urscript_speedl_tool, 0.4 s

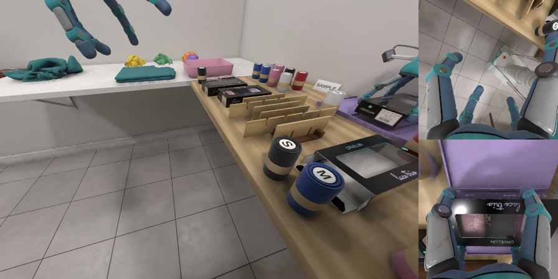R 503 161 348, 0 100 0, 88 0 -48, 126, tips 0 -72 122, 72 0 122, 0 72 122, -72 0 122. L -153 16 274, 26 96 2, 96 -26 -5, 106, tips 0 98 106, 63 0 123, 0 -21 123, -63 0 123. Base. Camera 215, 0 62 79, 100 0 0

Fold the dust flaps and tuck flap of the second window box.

speedl(in_tool([-0.001, 0.000, 0.037, 0.00, 0.00, 0.00]), a=5) # right
rq_move(20) # right
set_thumb([0.000, 0.002, 0.000]) # right
set_index([0.000, 0.002, 0.000]) # right
set_middle([0.000, 0.000, 0.000]) # right
set_ring([0.000, 0.002, 0.000]) # right
speedl(in_tool([0.000, 0.000, 0.000, 0.00, 0.00, 0.00]), a=5) # left
rq_move(40) # left
set_thumb([0.000, 0.000, 0.000]) # left
set_index([0.000, 0.000, 0.000]) # left
set_middle([0.000, 0.000, 0.000]) # left
set_ring([0.000, 0.000, 0.000]) # left
set_base([0.000, 0.000, 0.000])
